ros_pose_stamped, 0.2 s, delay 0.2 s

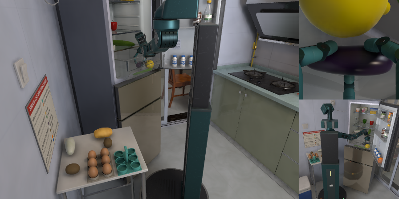R 334 -586 1112, 20 0 -98, 48 87 10, 50, tips 0 -28 151, 29 17 152, -33 19 152. Base. Camera 16 1031 1529, 14 -90 -42, -99 -14 -2
pose: {position: {x: 0.3341, y: -0.5860, z: 1.1123}, orientation: {x: 0.253, y: 0.962, z: 0.025, w: 0.098}}
gripper: {position: 0.0500}
thumb: {thumb_x: 0.0000, thumb_y: -0.0284, thumb_z: 0.1511}
index: {index_x: 0.0293, index_y: 0.0169, index_z: 0.1516}
middle: {middle_x: -0.0327, middle_y: 0.0189, middle_z: 0.1521}
base: {forward: 0.0000, left: 0.0000, turn_left: 0.000}

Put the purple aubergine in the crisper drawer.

pose: {position: {x: 0.3358, y: -0.5858, z: 1.0955}, orientation: {x: 0.254, y: 0.962, z: 0.024, w: 0.098}}
gripper: {position: 0.0347}
thumb: {thumb_x: -0.0010, thumb_y: -0.0239, thumb_z: 0.1498}
index: {index_x: 0.0133, index_y: 0.0159, index_z: 0.1476}
middle: {middle_x: -0.0127, middle_y: 0.0109, middle_z: 0.1451}
